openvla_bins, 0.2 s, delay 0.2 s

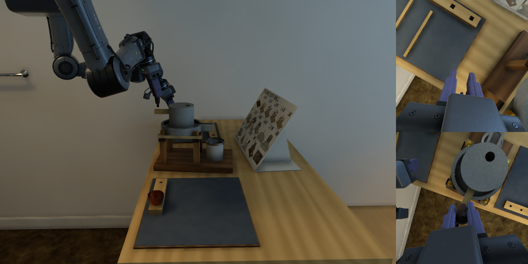R -166 -158 1187, 26 87 43, 51 25 -82, 22. L -116 -105 1411, 40 80 44, 36 30 -88, 23. Base. Camera 528, -1 -95 -32

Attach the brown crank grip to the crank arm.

128 130 128 128 128 128 0 128 128 128 128 128 128 62 128 128 128
